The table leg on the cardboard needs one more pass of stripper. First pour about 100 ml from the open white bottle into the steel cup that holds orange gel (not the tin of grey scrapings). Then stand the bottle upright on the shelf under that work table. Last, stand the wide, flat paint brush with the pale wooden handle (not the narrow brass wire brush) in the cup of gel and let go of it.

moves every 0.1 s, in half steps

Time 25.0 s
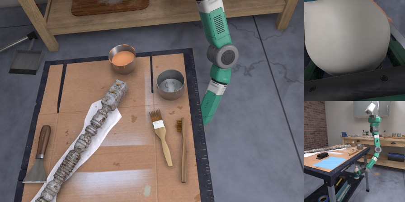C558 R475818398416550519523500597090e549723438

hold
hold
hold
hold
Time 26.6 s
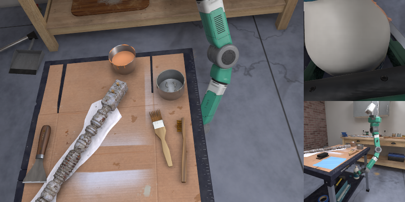C558 R475818398416550519523500597090e550723438

hold
hold
hold
R500500500500500500520
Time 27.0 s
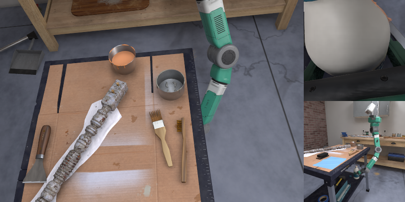C558 R475818398416550519523500597090e550723438

hold
hold
hold
R508496497
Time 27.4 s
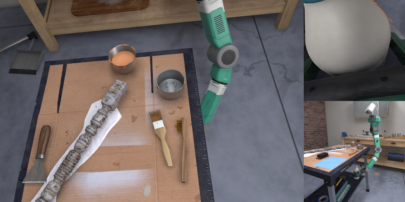C558 R475818398416550519523500597110e550723438

R526484493
R549470487
R575458482
R592448480500502500460
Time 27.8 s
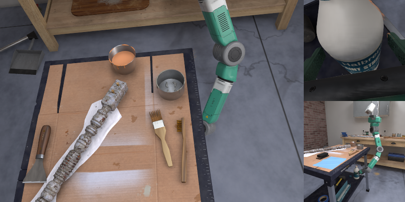C558 R483813396416550519522500597110e557721440

R599442479500502500460e578460507
R601440483498502499460e579456508
R604438486496504498460
R604438491495506497474
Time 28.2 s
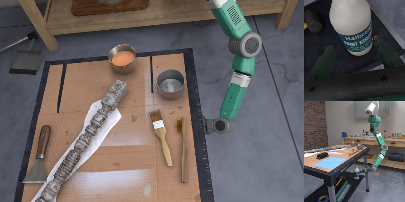C558 R503802393417552519523502597060e572713442

R604438491496506495500
R602438490494506495500e563448513
R600436489494506495500e558444510
R599430488493508496500e555442511
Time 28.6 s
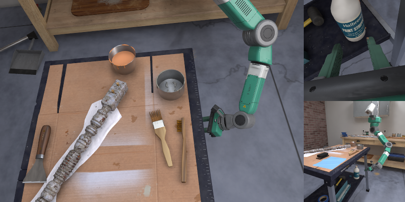C558 R522790391420556520527505596044e585703445

R592422487493508496500e551442511
R583414484492510494500e551436511
R571406481490510493500e548432507
R558400479490510493500e544428502
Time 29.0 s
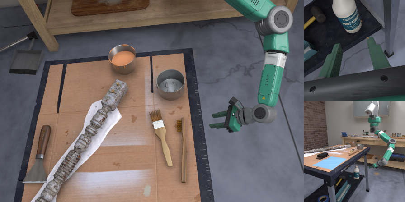C558 R539774388423561521533509594044e595691448

R545394478490512493500
R533390476491512491500
R520388474491514491500
R511386474491514491500e523426490
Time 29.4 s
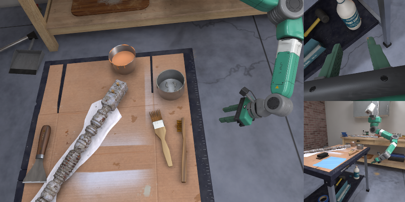C558 R546756385428566522539512591044e602677448

R505384473490514493500e519422485
R503384472490512493500e515422483
R501382471490514493500e510426485
R500384473491514491500e507426483
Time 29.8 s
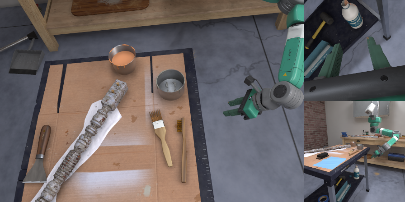C558 R547734380435572524548515586044e605662445

R500382473491514491500e502428483
R503384472491512491500e499428481
R503384472490512493500e497428480
R500386470489514492500e491428477
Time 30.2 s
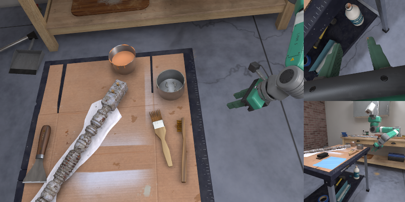C558 R548709374442578524557517580044e605648442

R496386469489516490500e486428475
R487388464489516490500e478434464
R475394458489520487500e469432455
R458406451489522487500e457436439
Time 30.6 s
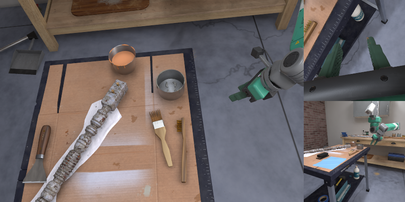C558 R546687367451584524567519572044e602634436

R442422443488524485500
R426440439488526485500
R416458436489528483500
R409478437490526484500e416472414
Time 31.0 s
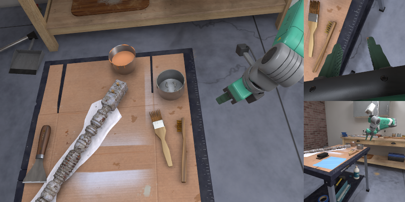C558 R535676358463589524578516560044e590625421

R403490436489526483500e409480414
R402498438490526484500e404486421
R402502438490526484500e396492423
R402506438489524486500e390496429
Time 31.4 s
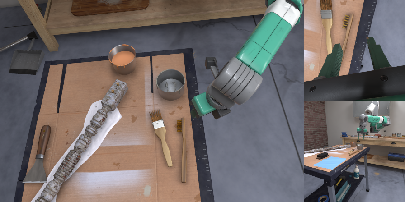C558 R515673344479595524590509542044e571622404

R402516438489524486500e383504435
R407528440491522486500e385514444
R417540448493518487500
R432546458494514490500
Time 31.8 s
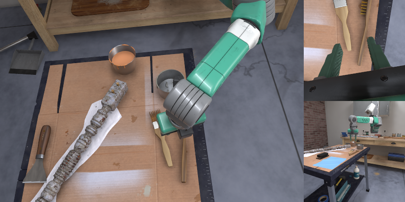C558 R497678333491597522596503528044e549624393

R451544468495510493500
R472534481497506496500
R489518490
R497506496
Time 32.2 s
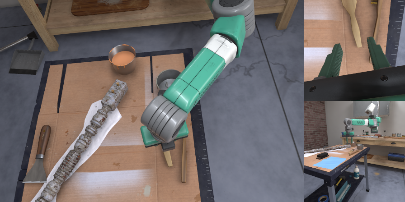C558 R490684328495598521597500523044e539628389

hold
hold
R500520504
R499542511
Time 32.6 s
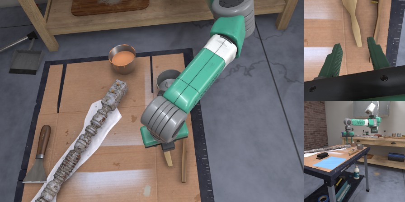C558 R490684328495598521597500523044e540629389

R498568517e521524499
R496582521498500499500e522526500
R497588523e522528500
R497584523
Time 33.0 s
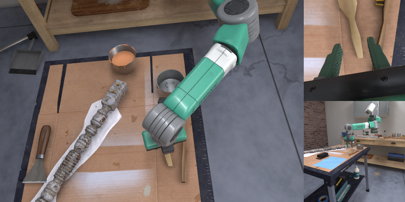C558 R489699332496598520597500523044e544634389

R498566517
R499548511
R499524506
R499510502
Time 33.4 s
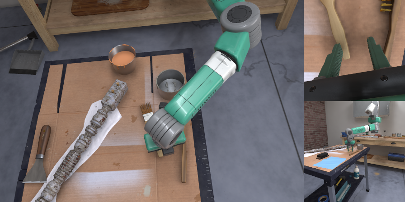C558 R489709335495598520597500523044e546639389

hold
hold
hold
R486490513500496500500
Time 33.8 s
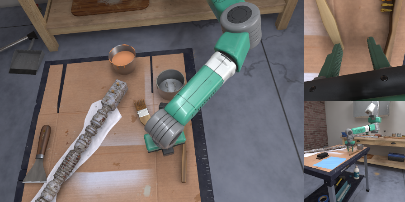C558 R489710335495598520597500523044e546639389

R471482530500494500500
R454486548500490500500
R448498556501488498500e504484505
R454508550502488501500e501488503
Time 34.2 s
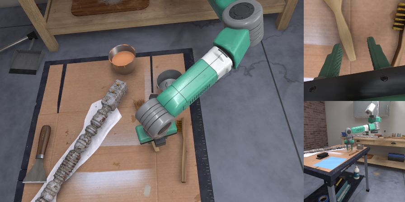C558 R483708341495598519596500528044e547636390

R465512538502492501500e496498498
R481510519
hold
R500502500
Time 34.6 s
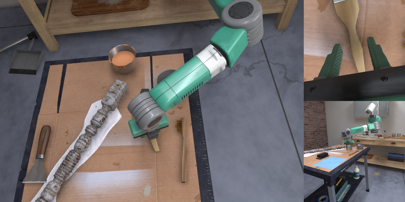C558 R477709347494598520595500532044e546636390

hold
hold
R500502500
R500504500
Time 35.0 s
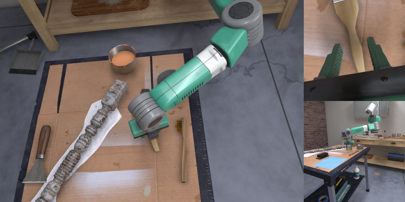C558 R477709347493598520595500532044e547636390

R500508500
R500508500
R500508500
R500508500
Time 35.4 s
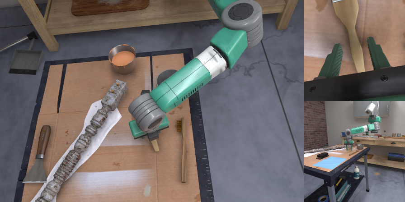C558 R477711347493598520595500532044e546637389

R500510500
R500510500
R500510500
R500510500
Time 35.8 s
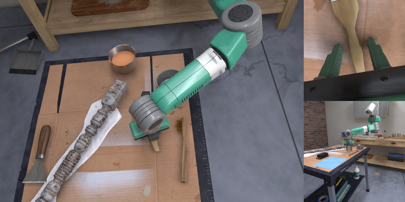C558 R477713347493598520595500532044e546638389

R500510500
R500500500
hold
hold
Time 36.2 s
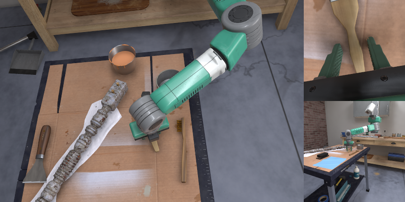C558 R477713347493598520595500532044e547639389

hold
hold
hold
hold
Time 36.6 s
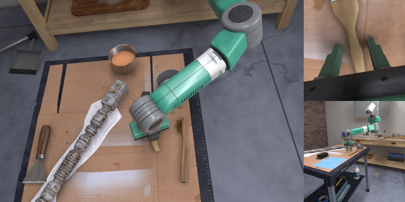C558 R477713347493598520595500532044e546639389

R500498500500498500460
R500498500500498500460
R500498500500500500464
hold
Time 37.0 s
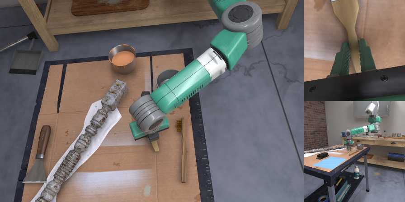C558 R477713347493598520594500533017e547638389

R500498500
R500490500
R500478500
R500460500
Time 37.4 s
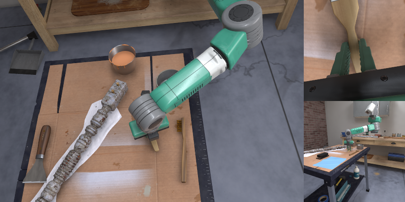C558 R477711347493598520595500533017e547638389

R500448500
R500446500
R500456500e500472504
R500474500
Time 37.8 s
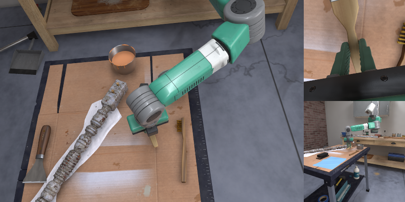C558 R477701347493598520595500533017e547633390

hold
hold
hold
R499480506497500501500
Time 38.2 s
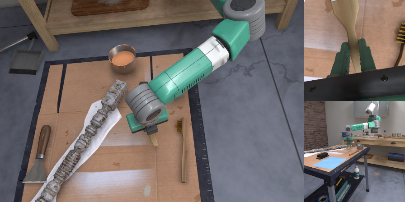C558 R477700347493598520595500533017e547632390

R495458513496502500500
R490432524492504498500
R483418536488504496500e509440518
R475412552482506495500
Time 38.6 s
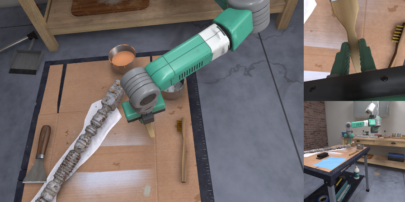C558 R475689351495599514595501531017e549624393

R472420567478508495500e516448522
R466434579473512495500e515472515
R462448586469512495500e510488507
R457462591465512493500e496496500
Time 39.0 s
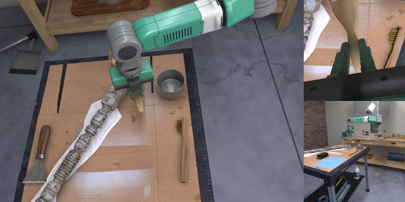C558 R470677363498600500597502525017e552617396

R456470594463514492500e480502492
R455474596463514492500e465496489
R456472594463514492500
R456472594463514492500e433470494
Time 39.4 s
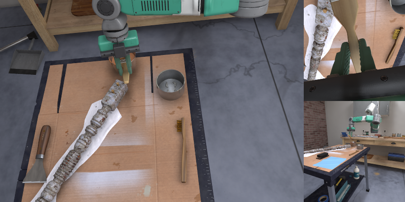C558 R462671381502597475599503516017e546615395

R456476592465514493500e421478492
R461498583469512495500
R469524567475508496500
R481552544486504497500
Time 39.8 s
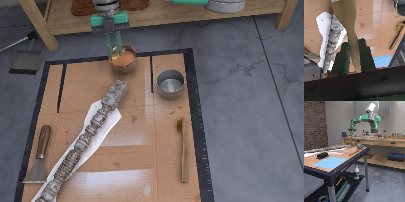C558 R454668398503588453600501507017e531610394

R492566523495502497500
R498572508
R499566506e484528487
R498552508e487522491
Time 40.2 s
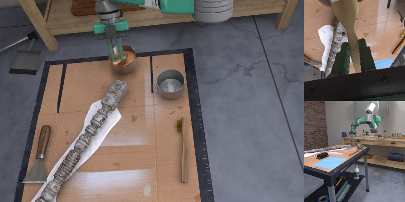C558 R452682402503586449600500506017e524615391

R500534509e492514494
R501524507e493510496
R501520507
R500512504
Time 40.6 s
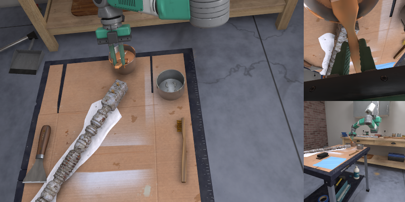C558 R452688404503586449600500506017e523617390

hold
hold
hold
R499500502
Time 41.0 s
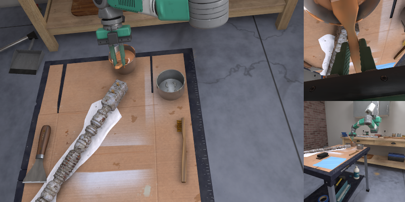C558 R452688404503586449600500506018e522618390

hold
R499500502502500501527
hold
hold
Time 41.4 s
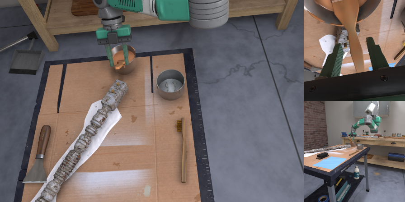C558 R452688404503586450600500506042e522618390

hold
hold
R500488509
R500470518
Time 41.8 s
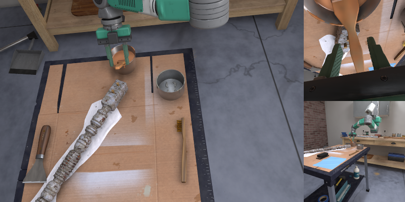C558 R452688404503587450600500506044e522618390

R498444521
R499426520
R500414513e509454518
R501414507498500499500e511466514
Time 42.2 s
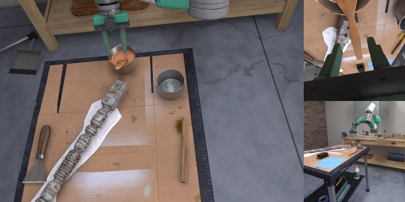C558 R452675408503587450600500506044e523611393

R500426500e510482507
R501446498
R501470498
R500488500
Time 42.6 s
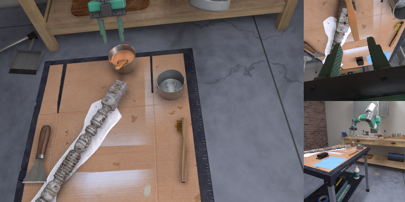C558 R452664408503586449600500506044e524609394

hold
hold
hold
hold
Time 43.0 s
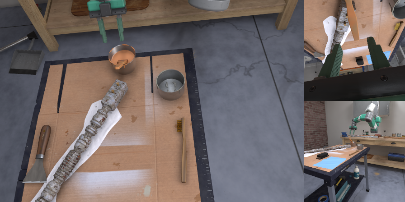C558 R452663408503586449600500506044e524608394

hold
hold
hold
hold
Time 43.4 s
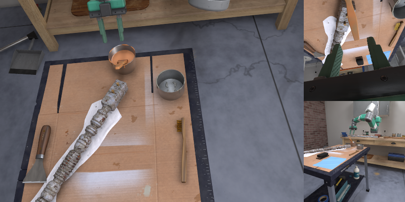C558 R452663408503586449600500506044e524608394

hold
hold
hold
hold
